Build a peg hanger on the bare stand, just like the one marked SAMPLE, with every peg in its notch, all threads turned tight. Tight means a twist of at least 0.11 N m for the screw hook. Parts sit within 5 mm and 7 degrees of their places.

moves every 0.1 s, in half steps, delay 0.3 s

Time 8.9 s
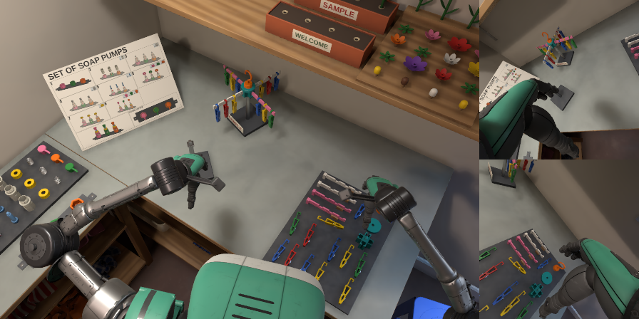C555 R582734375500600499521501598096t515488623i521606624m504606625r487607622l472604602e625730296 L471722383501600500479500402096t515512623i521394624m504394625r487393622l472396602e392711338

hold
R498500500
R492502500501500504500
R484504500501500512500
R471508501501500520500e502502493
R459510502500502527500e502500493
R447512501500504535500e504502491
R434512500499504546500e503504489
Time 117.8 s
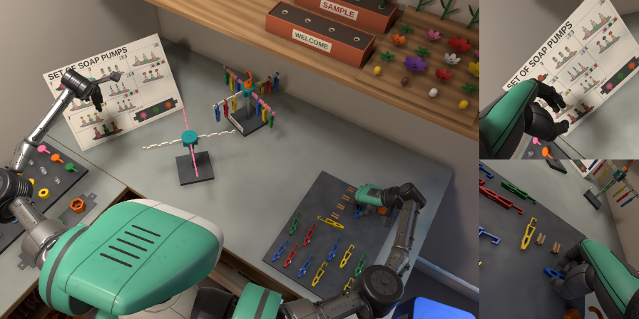C555 R595791400499600499424499565002t515534624i516558625m507544567r491540559l479540554e576729317 L383740471500600501535500406020t514471624i523435625m507436625r490460566l479461560e350717377

Lt501536499i494466498m499520461
Lt501530497i495474496m500508465
Rm500501499r500502499l500501499 Li495486496m501503479
Li497495498m501500489
Lm501500494
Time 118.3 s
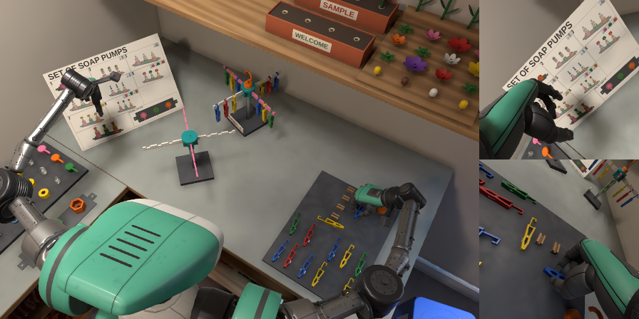C555 R595791400499600499424499565002t515534624i516558625m507544564r490541557l478541552e576729317 L383740471500600501535500406048t515495627i521408628m505455599r490460566l479461560e350717377

Lt499500500i499501500
R500496500 L506498500499504498500t500494501i499506501
R500490500 L514494497499508496500t500489501i500511501
R500472500 L532486494500516494500t500488501i500515501
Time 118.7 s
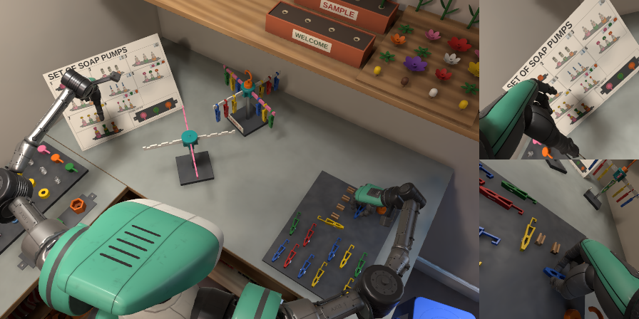C555 R595791400499600499424499565002t515534624i516558625m507545563r490543556l478542551e576729317 L383740471500600501535500406071t515512623i516394624m506457576r490460566l479461560e350717377

R498450501502500499500 L550478491500524489500t500488500i500514500
R477436507508494499500e510472477 L565472489499530486500t500488500i500514500
R450432516514486499500 L570472487498532484500t500488500i500513500
R418438526525476499500 L573470488497534482500t500487500i500513500
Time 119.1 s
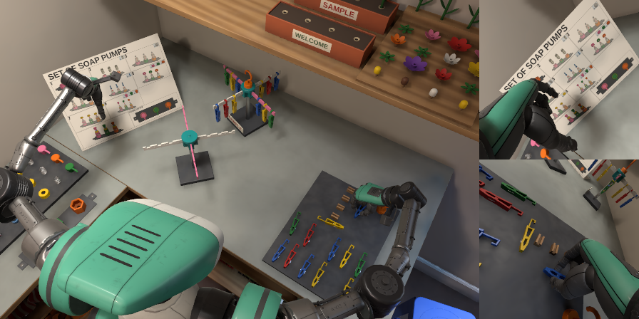C555 R595789400499600499424500565002t515534624i516558625m507545563r490543556l478542551e577728316 L386739471503600500529499404056t515502624i515406625m506456574r490460566l479461560e350717377

R396446535532470498500 L573472488497534482500t500489500i500512500e514492514
R382452538535466497500 L571472489498534484500t500491500i500511500e517492517
R379452542537464496500 L571470489498534484500t500491500i500509500e521492520
R381456541538464498500 L571474489498534484500t500491500i500504500e524498523
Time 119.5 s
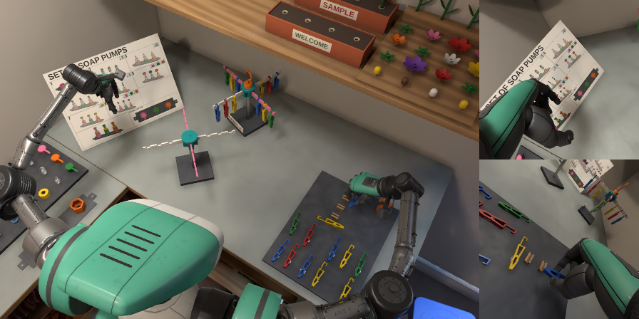C555 R586776404500600509418494558002t515534624i516558625m507545563r490543556l478542551e579724311 L400733468513599497507496400033t515487625i515423625m506456574r490460566l479461560e352716379

R379456542538464498500 L574472490497534482500t500500499e527494524
R379456542538466498500 L574472490497534482500t500495499i500507499m500500499r500499499l500500499
R379456542538466498500t502511497i501490497e489506532 L571470489498534484500t500497500i500502500m499500500r500499500l500499500
R381456543538464498500e485508538 L571472489498534484500l500499500
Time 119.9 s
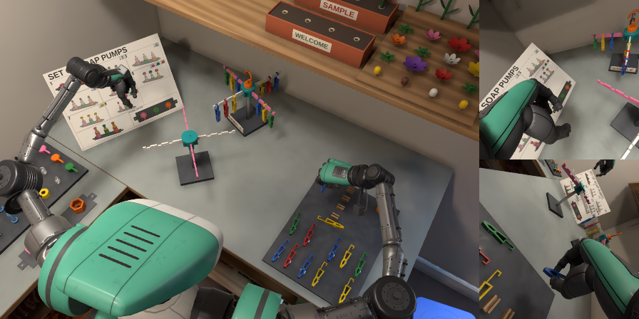C555 R565768412498595530408486536002t515534624i516558625m507545563r490543556l478542551e579724310 L414728466522597491486494401017t515477625i515434625m507456574r490460566l479461560e356715383

R381456543538464498500e481506549 L573472488498534484500t500501500i500499500r500500501l500500501
R381460543538464498500e477510555 L573474488497534482500t500494499i500506499m500500499r500500499l500500499
R382456545538466498500e470510559 L574472490499534481500t500499500i499500500m501500500r500501500l500501500
R382456545538466498500e462510567 L574472490500532483500t500494499i500504499m500500499r500500499l500500499
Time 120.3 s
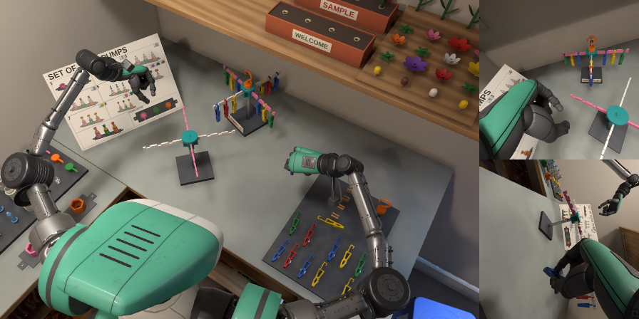C555 R537757423488582555402482505002t516534624i516558625m507545563r490543556l478542551e577725316 L431722463531593482459496409010t515472624i516437625m506456574r490459566l479460559e363714388

R382456545538464498500e455510570 L574470490498532484500t500501501i500496501m500500501r500500501l500500501
R384458544537464496500e445510573 L573474488498534484500
R384458544537466496500e437508575 L571476489498532484500
R385458546538466498500e428504574 L562486488499526486500t500501500i499498500
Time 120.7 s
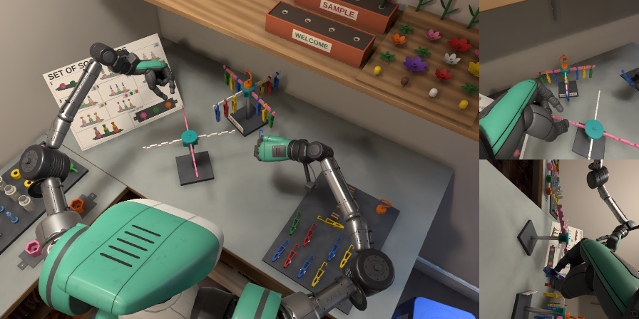C555 R512748433473566570404487476002t516535624i516559625m507545563r490543556l478542551e571726328 L446716461536589472439501421007t515470624i516439625m506456574r490460566l479461559e373714394

R388462543536468499500e424500569 L550504484498518490500
R411468536530474499500 L531516486
R442478523519484499500 L515516490499504498500
R474488510510492498500 L504508494
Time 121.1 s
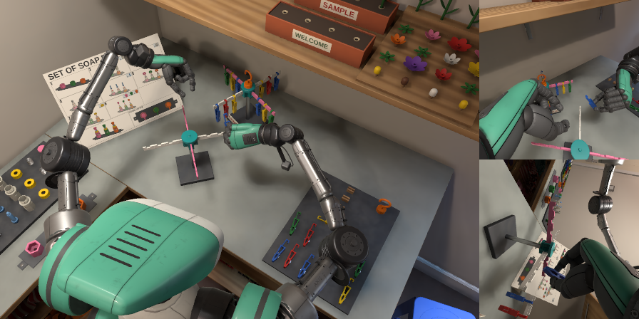C555 R491740441459550576412497453002t516535624i516559625m507545563r490543556l478542551e558728343 L459712459539585463424506435009t515470625i516437625m506456575r490460566l479461560e385712398

hold
R499498498 L501500497
hold
hold
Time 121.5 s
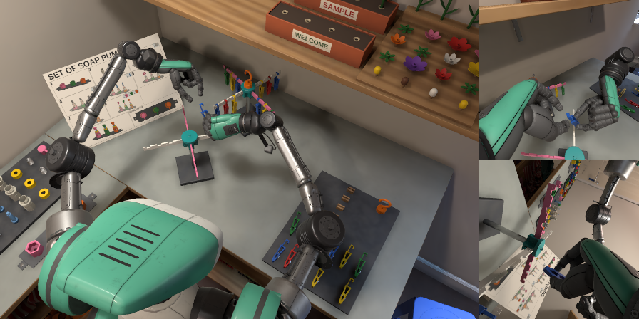C555 R474734448446537576420507440002t516535624i516559625m507545563r490543556l478542551e548727352 L465715457539583460421508440009t515471624i515436625m506456575r490460566l479461560e387714399

hold
L502502499
L506506500501502502500
L510514498501504502500
L514518497501504502500
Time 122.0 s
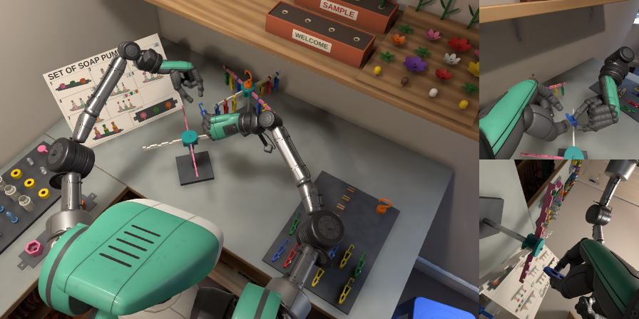C555 R474734448446537576421508440002t516535624i516559625m507545563r490543556l478542551e548727352 L465715456539583460421508440009t515471624i515436625m506456575r490460566l479461560e386715399

L511520496
L508516493
L504512494
L502508495
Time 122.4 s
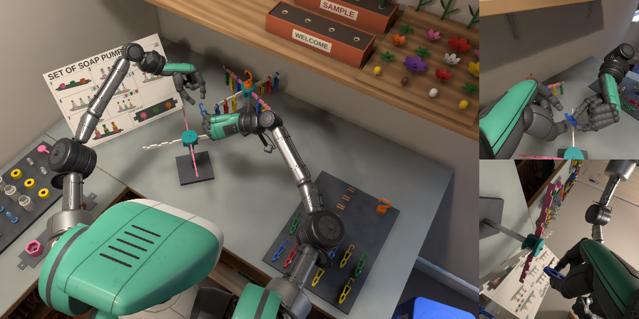C555 R474734447446537576421508440002t516535624i516559625m507545563r490543556l478542551e548727352 L467718456537584460419508441009t515471624i515436625m506456575r490460566l479461560e387715399

hold
hold
hold
Lt500495500i501504500
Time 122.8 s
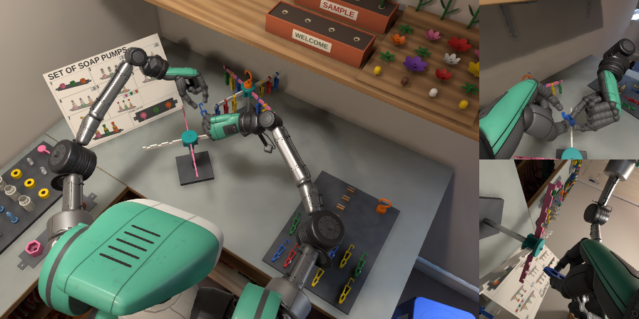C555 R474734447446537576421508440002t516535624i516559625m507545563r490543556l478542551e548727352 L468720455537584460419508442009t515471624i515436625m506456575r490460566l479461560e387717399

hold
Lt500495500i501504500
Lt500495500i500504500
Lt500495500i500504500
Lt500499500i500501500
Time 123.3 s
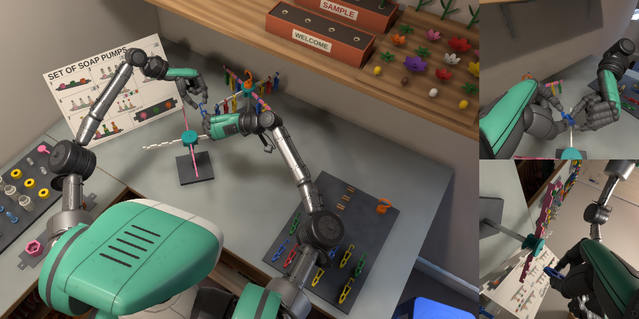C555 R474734447446537576421508440002t516535624i516559625m507545563r490543556l478542551e548727352 L468721455537584460419508442005t515467624i516439625m506456575r490460566l479461560e386717399

Lt500496498i500504498m500500499r500500499l500500499
L502500499t500492497i501509497m500500497r500500497l500500497
Lt501488496i502511496l501500497
Lm500500497r500500497
Lm500500497r500500497l501499497
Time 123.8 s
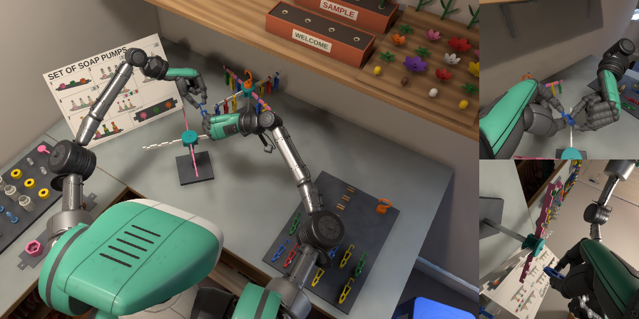C555 R474734447446537576421508440002t516535624i516559625m507545563r490543556l478542551e548727352 L468720455537584460419508442001t515465625i516441626m506456574r490460566l479461560e386717399

Lm500500497
Lm500500497r500500497
Lm500500497r500500497l500500498
hold
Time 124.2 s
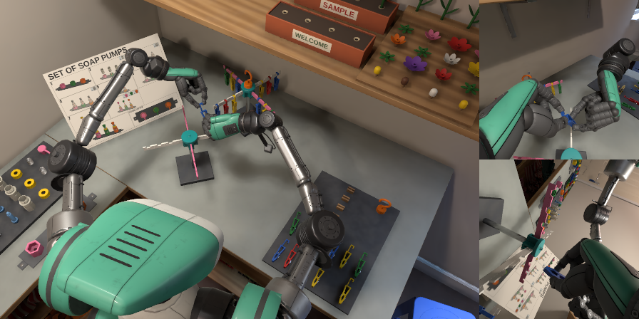C555 R474734447446537576421508440002t516535624i516559625m507545563r490543556l478542551e548727352 L468721455537584460419508442000t515464624i516442625m506456570r490460562l479460556e387717399

Rt500505498i501494498 Lm500500497r500499497l500500498
Rt501500500i500499500
Rt500499500i500501500 Lm500500497l500499498
Rt500499500i500502500 Lm500500497r499499499
Rt500498500i500502500
Rt500497500i500503500
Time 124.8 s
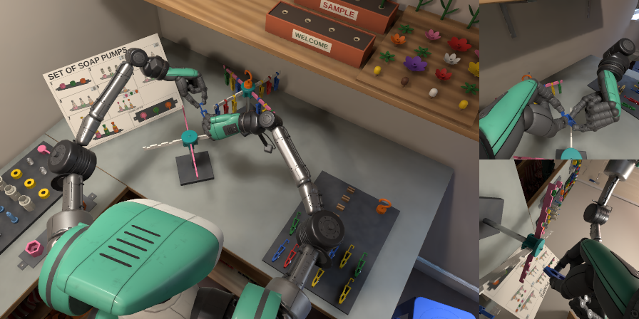C555 R474734447446537576421508440004t516533624i516559626m507545563r490543556l478542551e548727352 L468721455537584460419508442000t515464624i516442625m506456565r491459557l479460552e387717399

Rt500497500 Lm500499499r500499499l500499499
Ri500503500m500498503r500499504l500498503
Rt499499500i499502500m500498505l500499503
Rm500499508r500498507l501498506
